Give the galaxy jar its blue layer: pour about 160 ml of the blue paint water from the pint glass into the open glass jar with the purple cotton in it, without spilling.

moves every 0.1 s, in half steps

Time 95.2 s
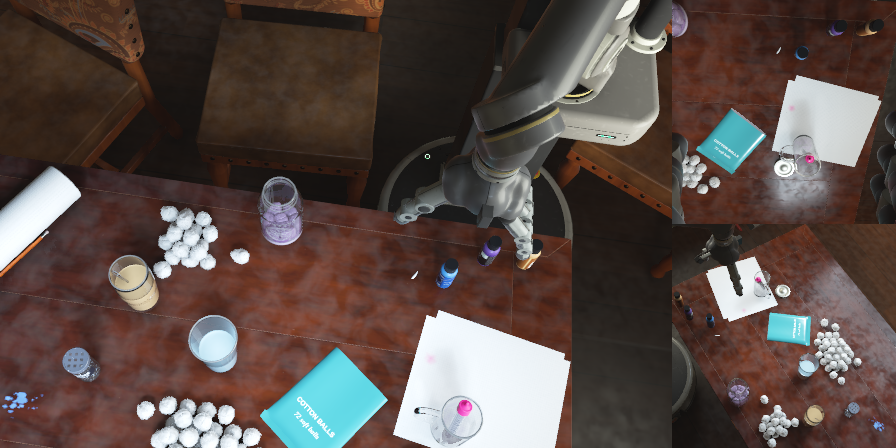C565 R557731353500600500599500486152t500408676i530590678m500590678r470590678e610650435

Rt500501500i500499500m500499500r500499500
R496500499502498501500t500509500i500491500m500491500r500491500
R489500496503494503500t500512500i500488500m500488500r500488500
R478502491506490507500t500511499i500489499m500489499r500489499
R466506489509484510500t500508499i500490499m500490499r500490499
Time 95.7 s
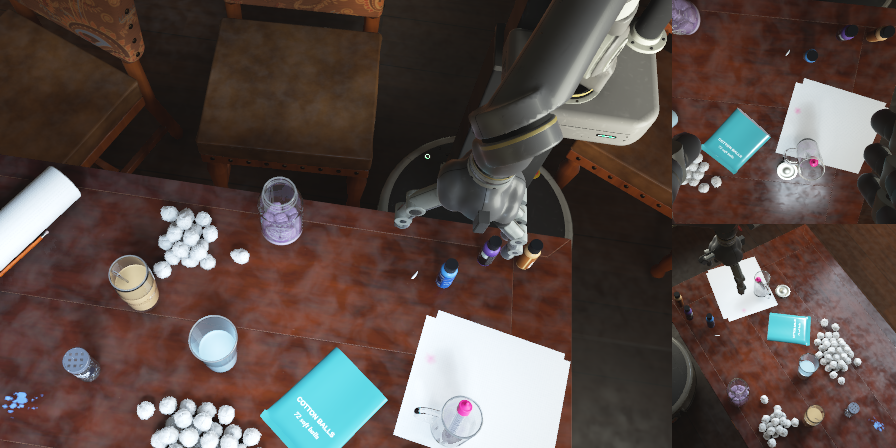C565 R554732352496600503600504492134t500420676i530577678m500577678r470577678e608651433

R455510484513476511500t500507500i500490500m500490500r500490500
R447516481516472515500t500506500i500495500m500495500r500495500
R444524478517472517500t500505500i500499500m500499500r500499500
R446530479516472519500t500504502i500495501m500495501r500495501
R450534480516470519500t500500499i500498500m500498500r500498500
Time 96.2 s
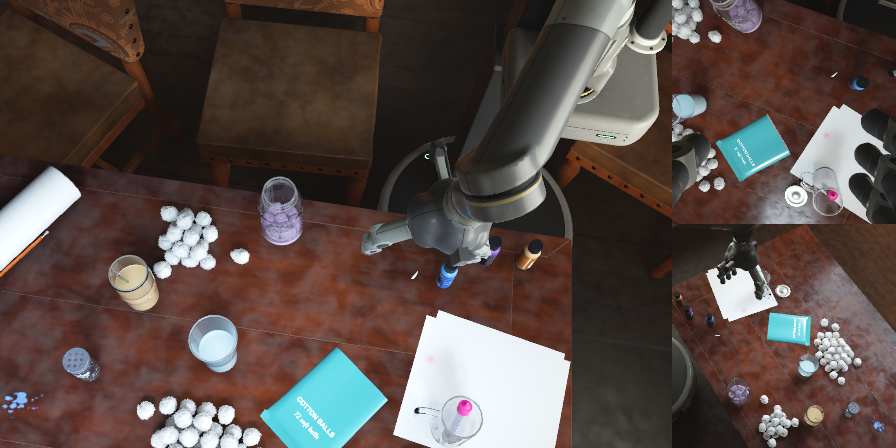C565 R539738346480597515596517520119t500427677i530569678m500569678r470569678e601656422

R451538483517470517500t500503499
R451544483517470517500t500508500i500497500m500497500r500497500
R452548481516470519500t500519501i500490501m500490501r500490501
R455552483516470519500t500503500i500499500m500499500r500499500
R455556483516470519500t500496499i500503499m500503499r500503499
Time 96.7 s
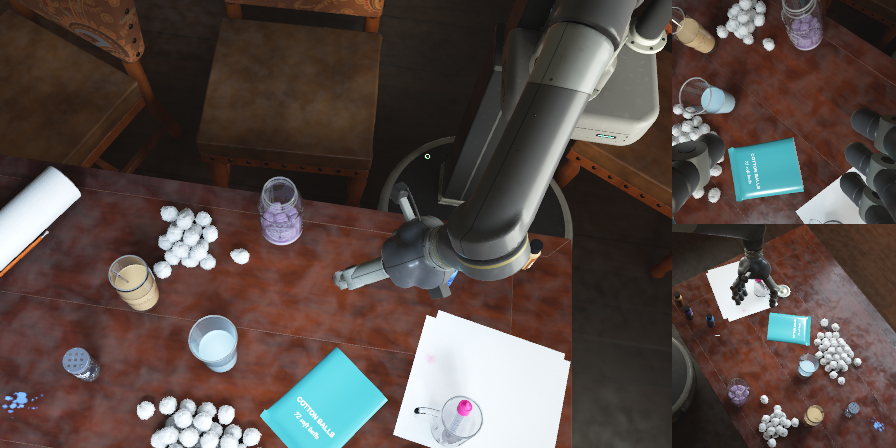C565 R525751342459589522583526550102t500437677i530563679m500563679r470563679e596661412

R457558483516470519500i500506499m500506499r500506499
R458560486517470517500
R458562486517470517500
R458566486517468517500
R460566487514468518500
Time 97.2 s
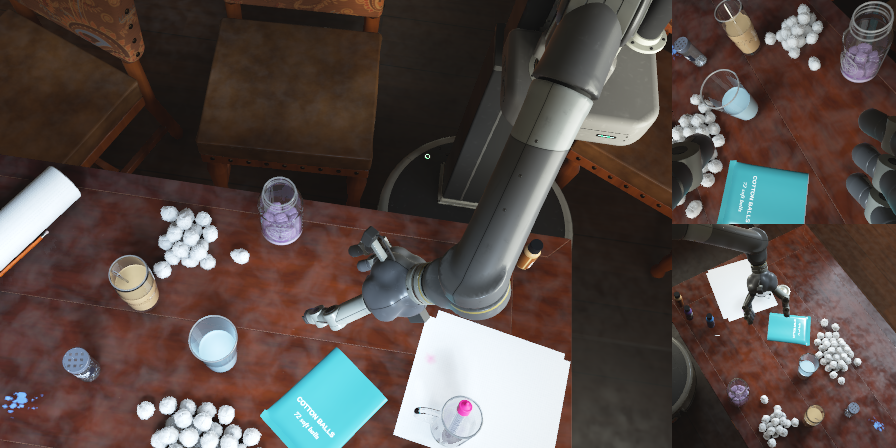C565 R512768337439577521560527575114t500430676i530568678m500568678r470568678e593668402

R461566489514470518500
R461566489517470517500
R461568489517470517500
R461566489514470518500
R462564492515468517500e487536467
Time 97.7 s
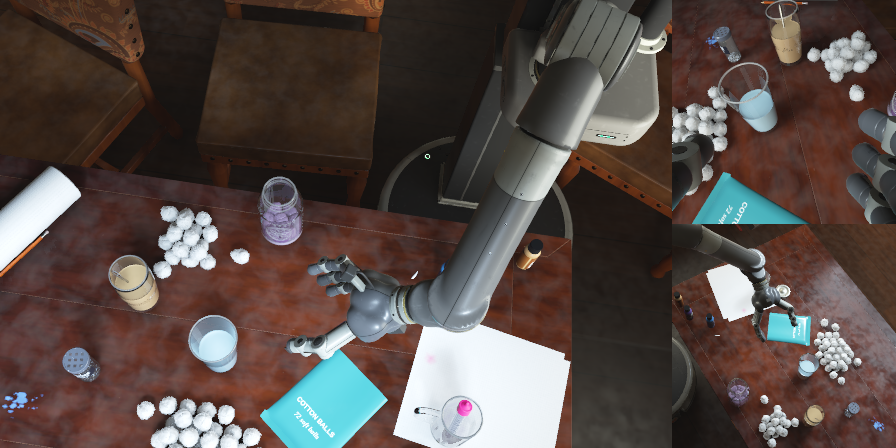C565 R501785334423562513532521593114t500430676i530568678m500568678r470568678e590677392

R462562494517468517500e486538469
R459562495517470517500
R462558494515470517500
R461554495515470517500
R462548498515472517500
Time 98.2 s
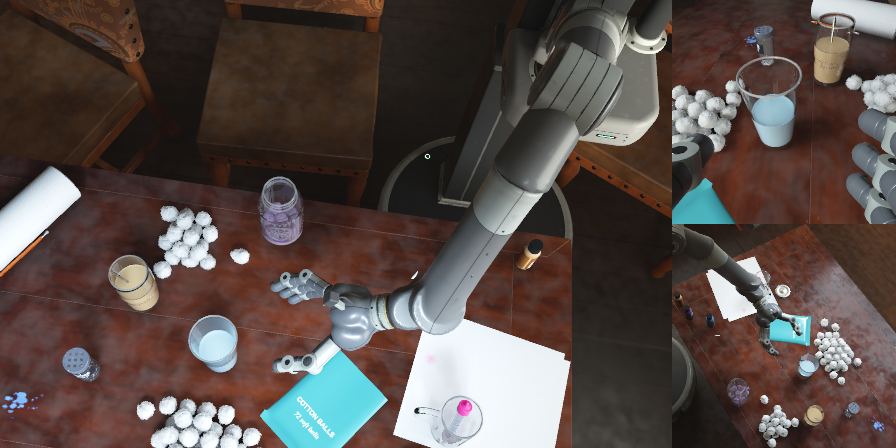C565 R489801332413549498502507600115t500430676i530568678m500568678r470568678e587689382

R467540498511474515500
R477530499509480510500
R484518502506488507500
R491508501503494503500
hold
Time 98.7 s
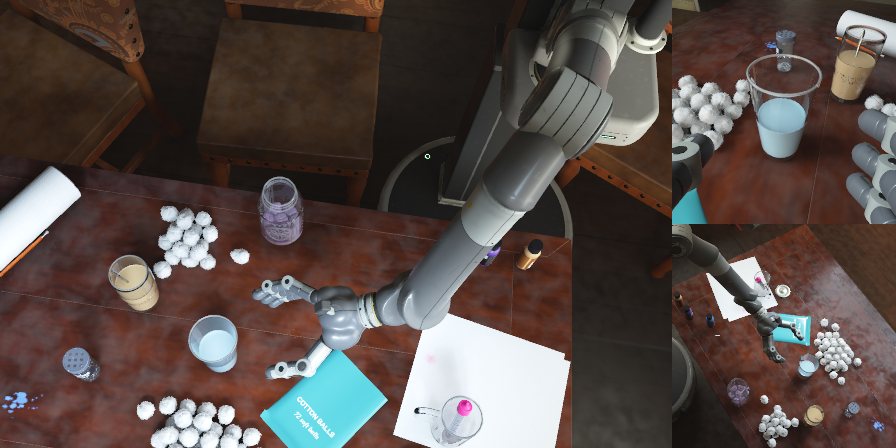C565 R484807331410543490488500599114t500430676i530568678m500568678r470568678e586696378

hold
hold
hold
R494504500t500508500i500495500m500495500r500495500
R487510499
R475518497i500495500m500495500r500495500
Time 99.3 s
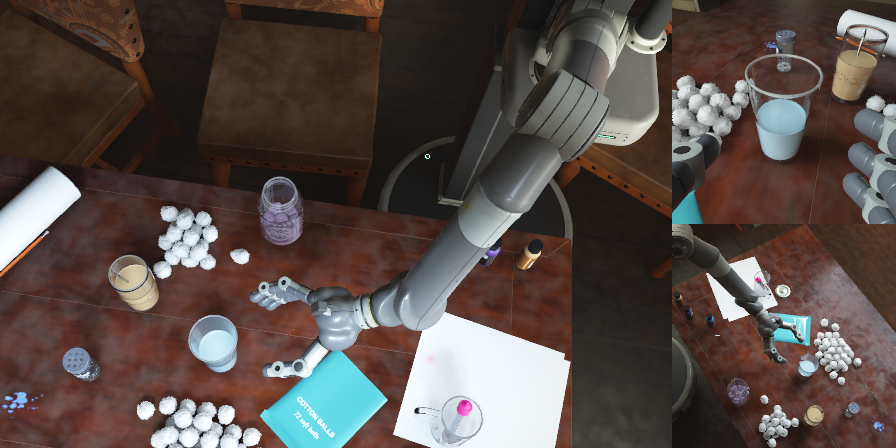C565 R482808331410543490489500599105t500436676i530564678m500564678r470564678e585697378

R463526496t500502500i500494500m500494500r500495500
R453530494i500494500m500494500r500494500e465538497
R447534492i500494500m500494500
R441534492499498502500t500502500i500494500m500494500r500494500
R443532493t500503500i500495500m500495500r500495500
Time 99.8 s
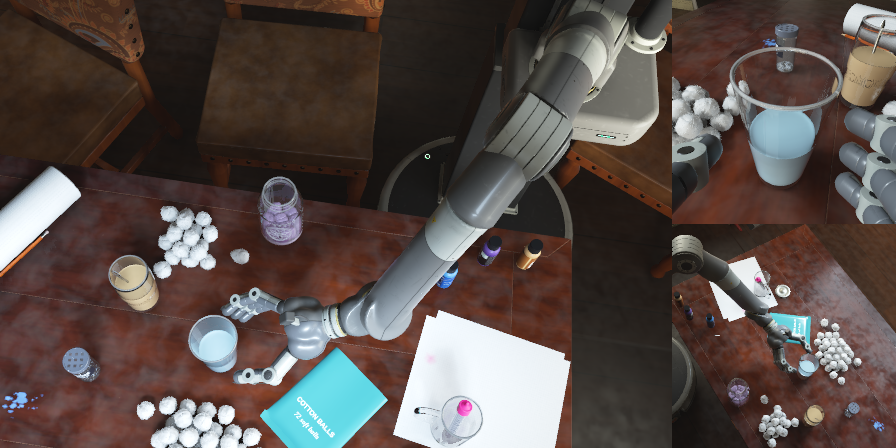C565 R468817329410542490489500599095t500437676i530556678m500556678r470557678e577709376

R448526495t500504500i500495500m500495500r500495500
R455522495t500505500i500495500m500495500r500495500
R469514497t500505500i500495500m500495500r500495500
R484508496t500504500i500495500m500495500r500495500
R492502499t500504500i500495500m500495500r500495500
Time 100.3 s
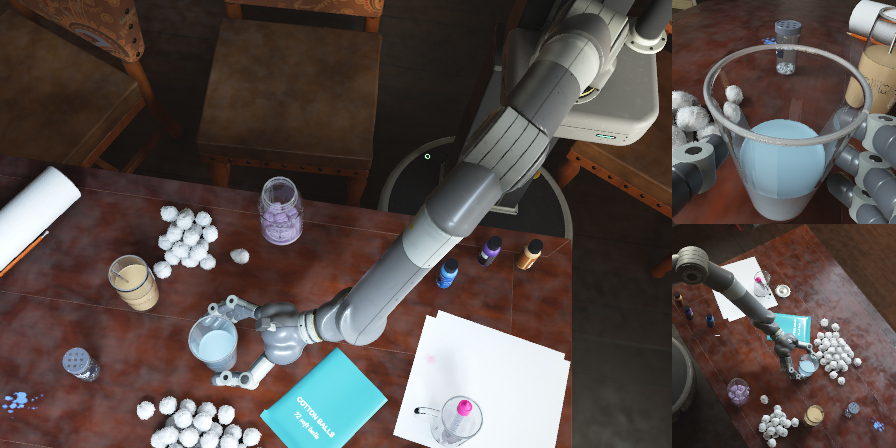C565 R459822328410542489488500599083t500443676i530549678m500549678r470550678e571718376

Rt500505500i500495500m500495500r500495500
R500500500t500505500i500495500m500495500r500495500
Rt500505500i500495500m500495500r500495500
Rt500505500i500495500m500495500r500495500
Rt500505500i500495500m500495500r500495500
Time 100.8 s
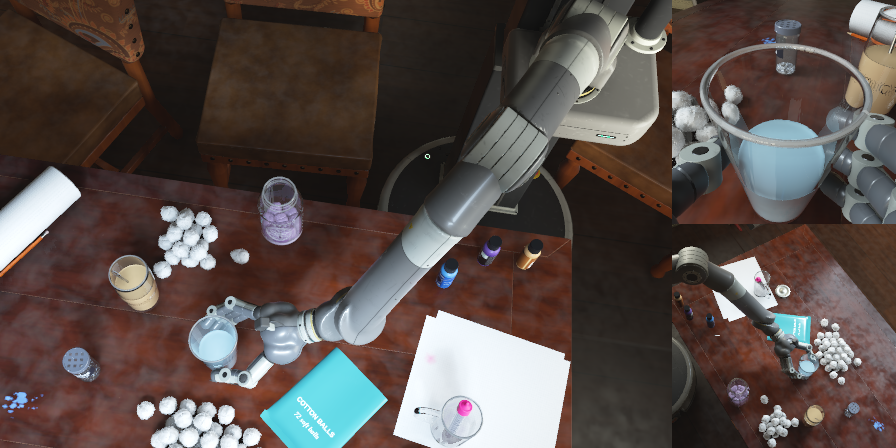C565 R458822328410542489488500599070t500449676i530543678m500543678r470543678e571718376

Rt500505500i500501500m500501500r500495500
R501498498t500501500i500501500m500501500r500495500
Rr500500501
Rt500511498i500493499m500493499r500495499
Rt500524496i500486498m500487498r500488498
Rt500533492i500481497m500482497r500482496
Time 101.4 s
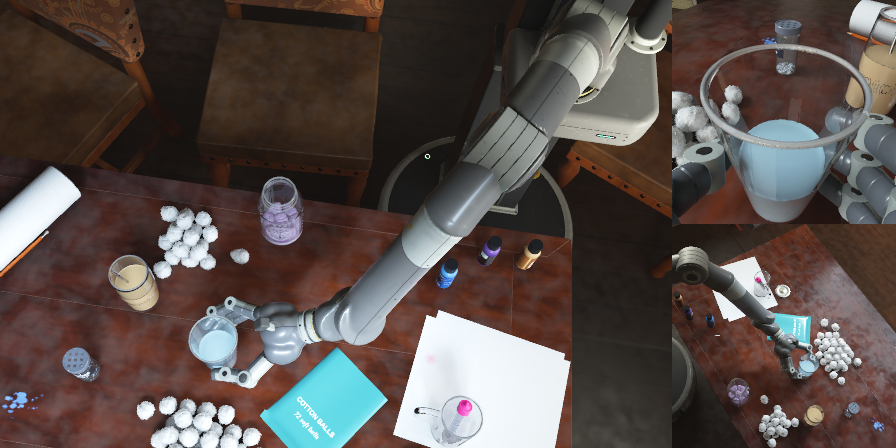C565 R458822328410542489488500599066t500452675i530542678m500542678r470540678e571718376

hold
Rt500532492i500481497m500481497r500482496
hold
Rr500482496
hold
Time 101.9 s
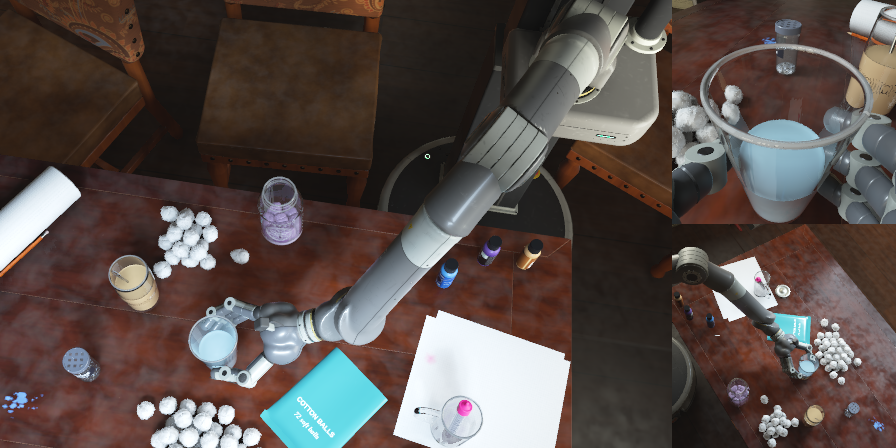C565 R458822328410542489488500599065t500453675i530541678m500542678r470539678e571718376

hold
hold
hold
Re521504485
Re539510472
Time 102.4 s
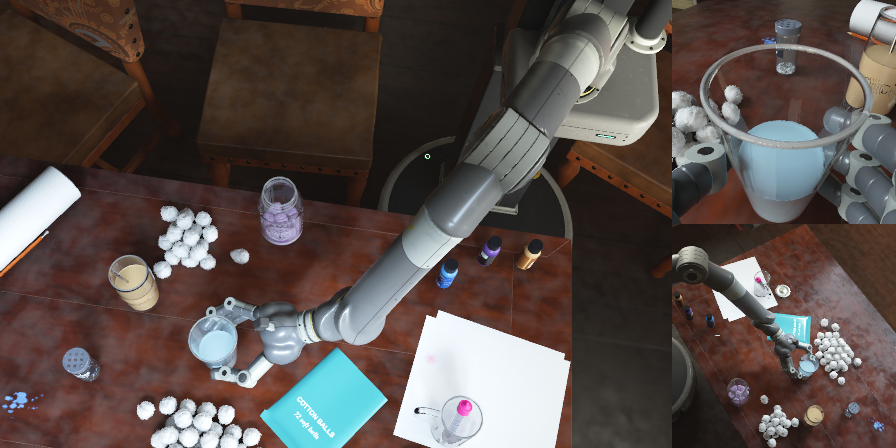C565 R458822328410542489488500599065t500453675i530541678m500541678r470539678e572718375

Re544514470
Re544520470
R502498501e543520472
Re542522474
Re542528474
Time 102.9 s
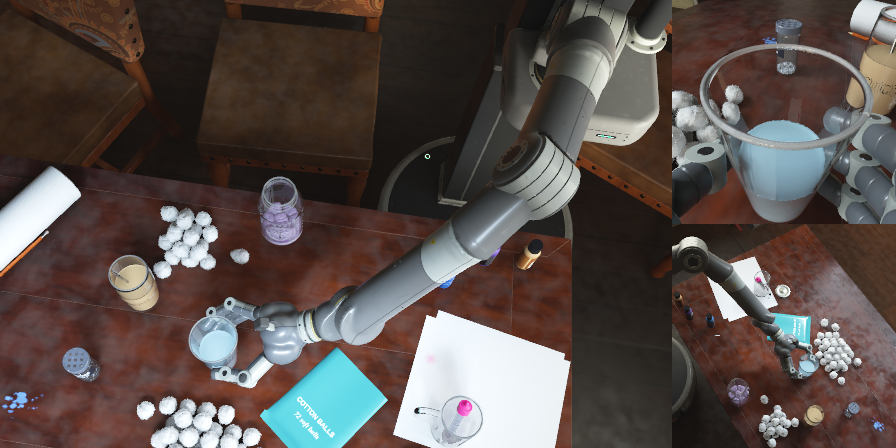C565 R458822328410542489488500599065t500453675i530541678m500541678r470539678e584724367

Re541528477
Re541532477
Re540534479
Re540538481
Re539540483
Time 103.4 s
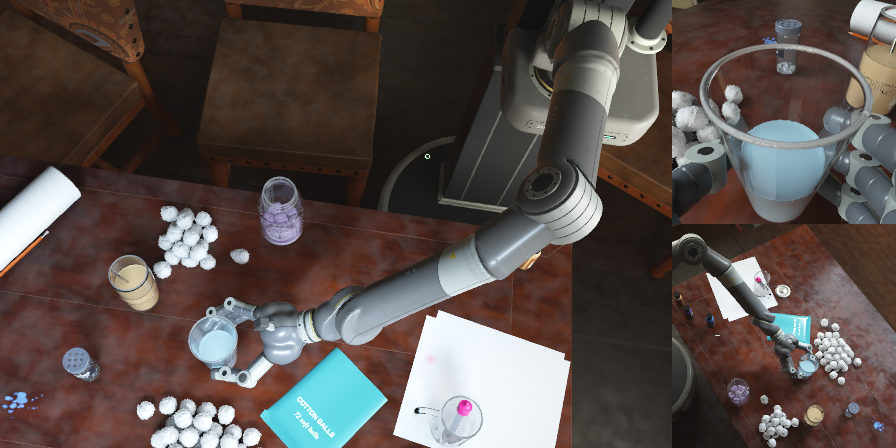C565 R458822328410542489488500599065t500453675i530541678m500541678r470539678e595733361

Re536538486
Re535542488
Re530540490
R502492501e524528492
R502484501e517508496
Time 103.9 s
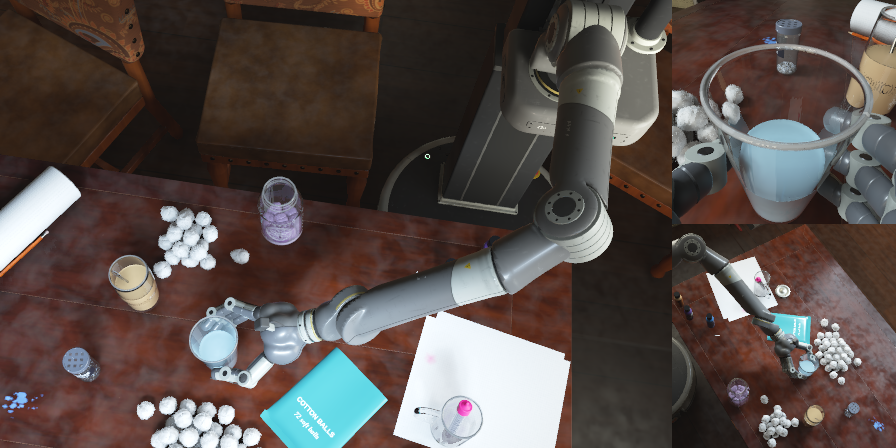C565 R459822327410542489488500599065t500453675i530541678m500541678r470539678e603743358

R506470507e523496496
R518456515
R535442525502502501500
R553432536503504499500
R565434549503506499500e612532492
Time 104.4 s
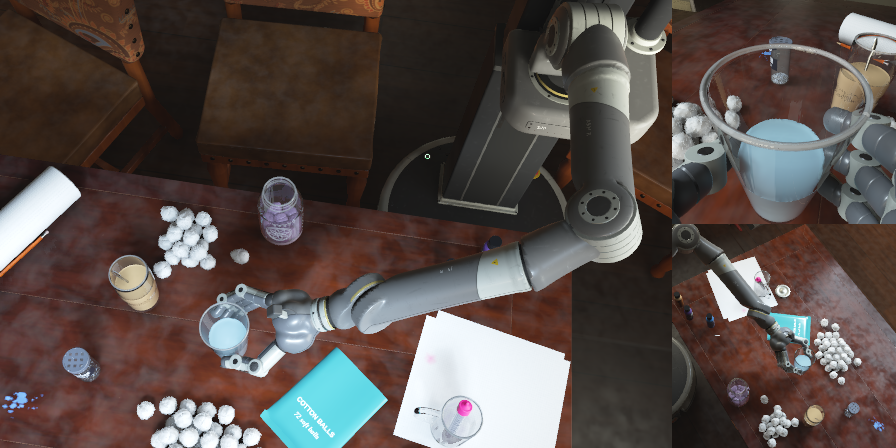C565 R466809332410543491490499599065t500453675i530541678m500541678r470539678e614735357

R570442562505508498500
R581442562507506498500e613518503
R578446576510510497500e591490510
R569462583512512496500
R565466581513512494500
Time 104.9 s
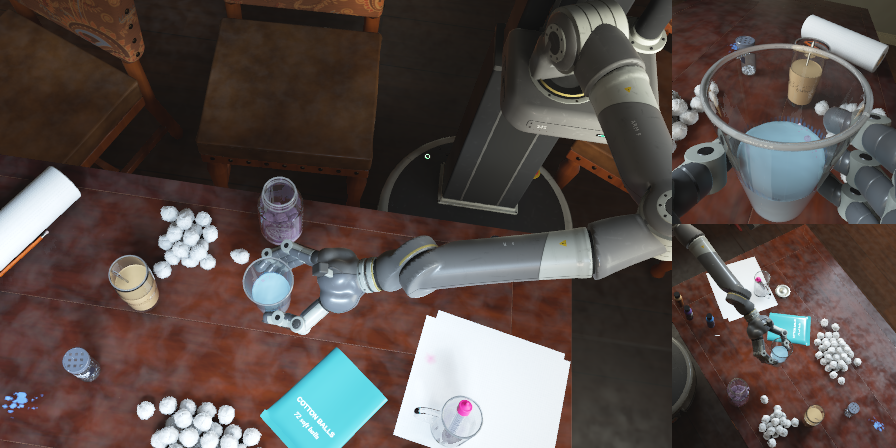C565 R486796350411546501497492600065t500453675i530541678m500541678r470539678e642737358

R564470583516514493500
R560474588516514493500
R554478592518514492500
R551482595519514490500
R546486597520514488500
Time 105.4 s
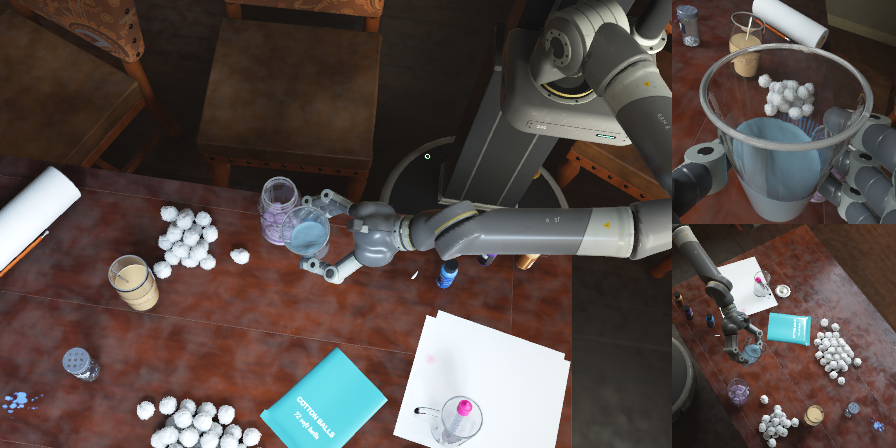C565 R502790374416551518507477597065t500453675i530541678m500541678r470539678e657736363

R536492600520516486500
R526496603523518485500
R516502603526518482500
R505506598527518480500
R492510587528518479500e448524480
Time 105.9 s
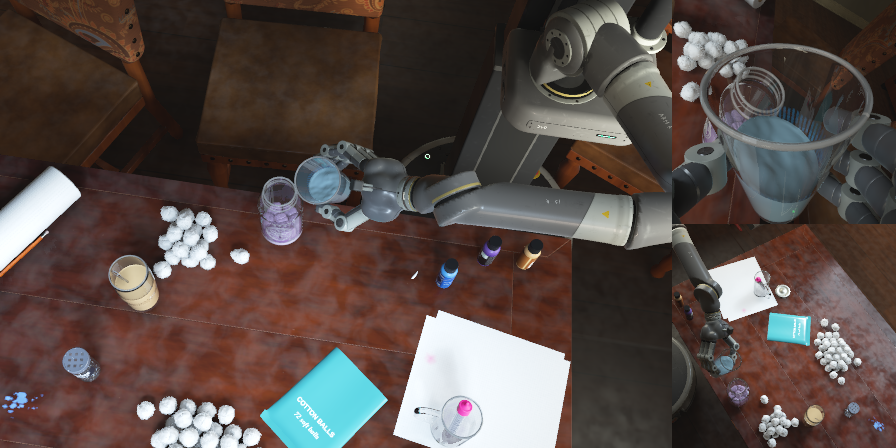C565 R509790401428556541516456588065t500453675i530541678m500541678r470539678e655737362

R484514569526518478500e433532478
R478516550524518477500
R477512532523516479500
R479508515520512482500
R485504505514508486500
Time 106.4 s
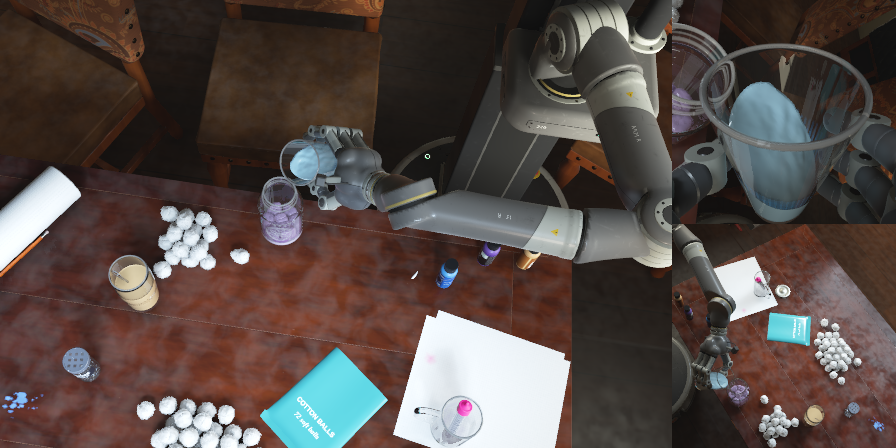C565 R504793414447557563517434574065t500453675i530541678m500541678r470539678e638744357

R492502499508506490500
R496500499505504493500
R498498499
hold
hold
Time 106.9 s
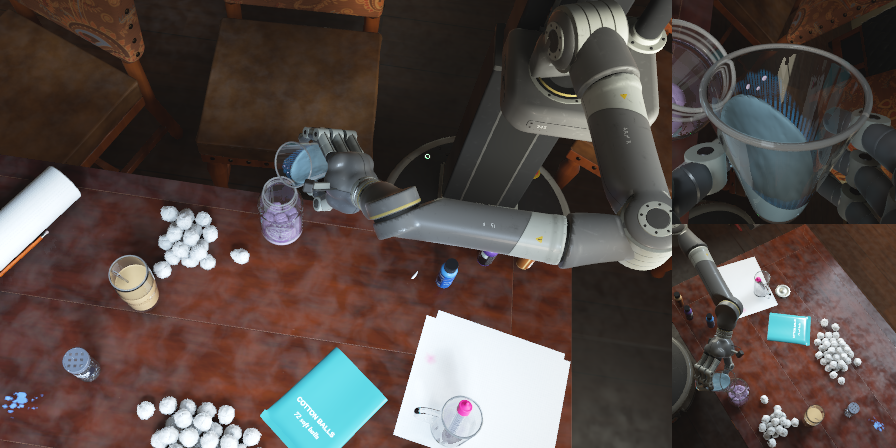C565 R502794414453557567516430570065t500453675i530541678m500541678r470539678e633745356

hold
hold
hold
R501500498
hold
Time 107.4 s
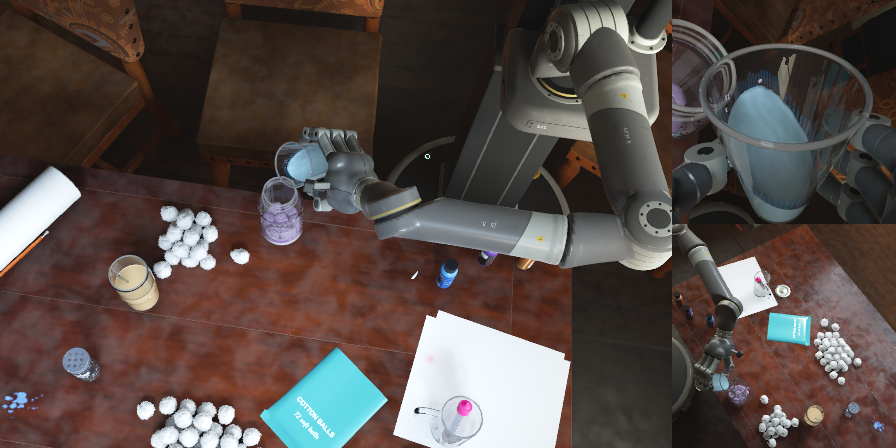C565 R502794414452557567516430570065t500453675i530541678m500541678r470539678e633745356

hold
hold
hold
hold
hold
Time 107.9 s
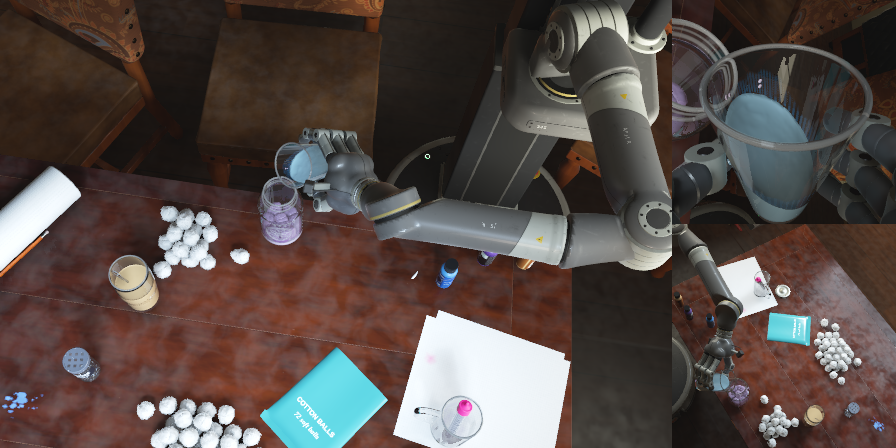C565 R502794413452557567515430570065t500453675i530541678m500541678r470539678e633745356

hold
hold
hold
hold
hold
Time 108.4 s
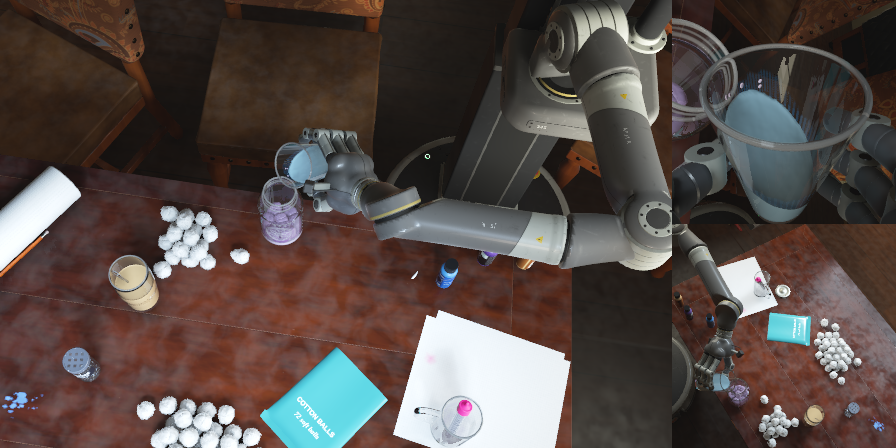C565 R502794413452557567515430570065t500453675i530541678m500541678r470539678e633745356

hold
hold
R502496501505500493500
R502492501511500489500
R500490500515498484500
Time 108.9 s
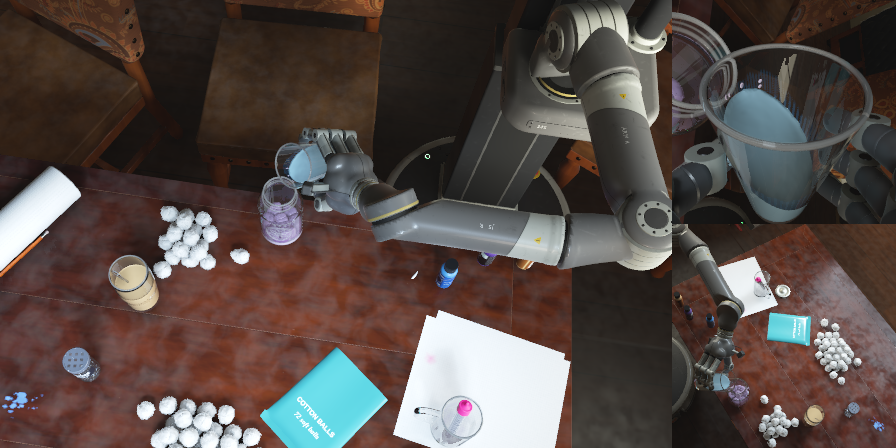C565 R502794414455556569512427567065t500453675i530541678m500541678r470539678e632745356

R500488500516500481500
R498486499517500479500
R498488499519500479500
R498490499515500484500
R499492497511500487500
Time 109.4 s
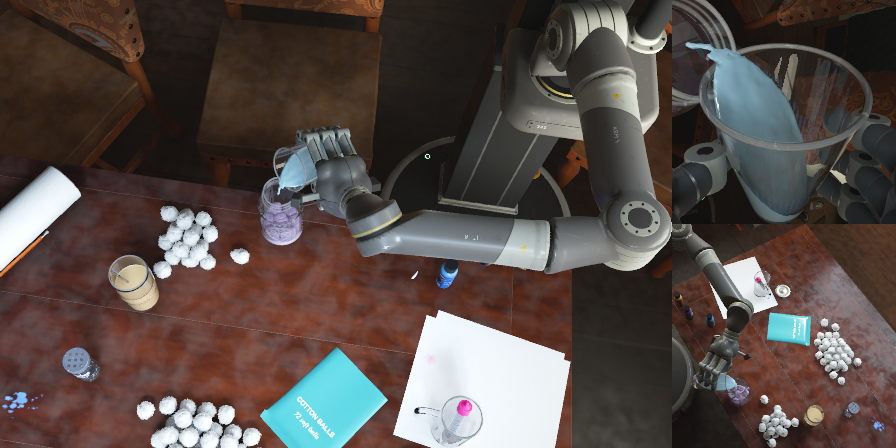C565 R502791414464552577498417555065t500453675i530540678m500541678r470539678e625745356

R501492498507500492500
R500496500504500495500
R500496500503500497500
R500496500503500497500
R501496498503500497500
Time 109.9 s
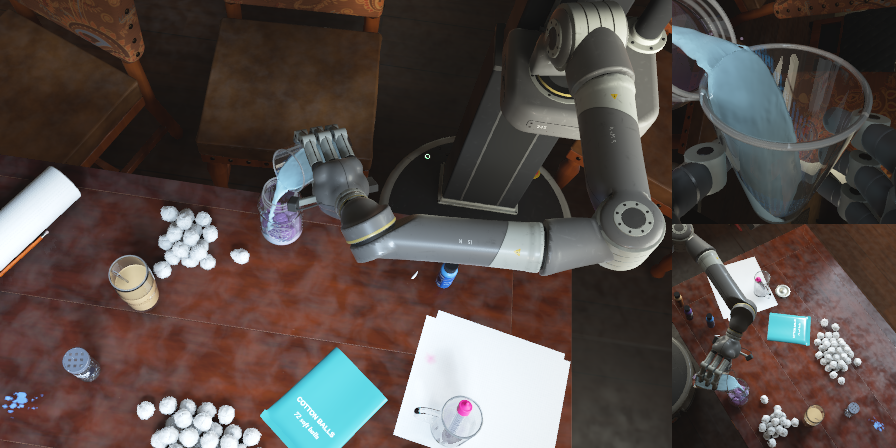C565 R502790414467550580493414551065t500453675i530540678m500541678r470539678e623745356

R501496498503500497500
R498496499503500497500
R498496499504500495500
R500496500
R500496500501500496500
